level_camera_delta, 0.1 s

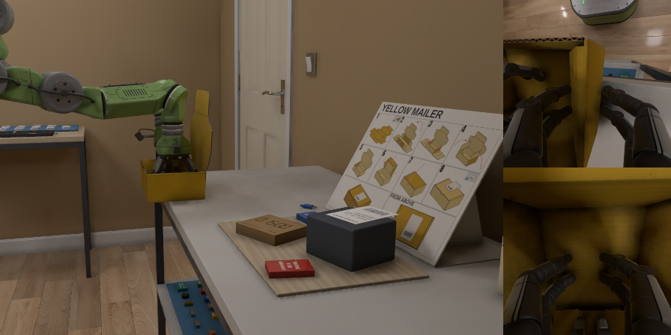R -215 326 1441, 1 100 0, -96 1 -28, 39, tips 18 -29 147, 18 26 146, -18 26 146, -18 -26 146. L -252 315 1557, 9 94 -33, -26 34 90, 45, tips 19 30 147, 18 -31 147, -18 -31 146, -18 29 146. Base. Camera 1123, 0 18 98, 100 0 0

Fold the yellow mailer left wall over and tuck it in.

R497510498499500501516t500495501i500512502m500509503r500491501 L501502501500500500497t500497500i500502500m500500501r500498500 B500500500
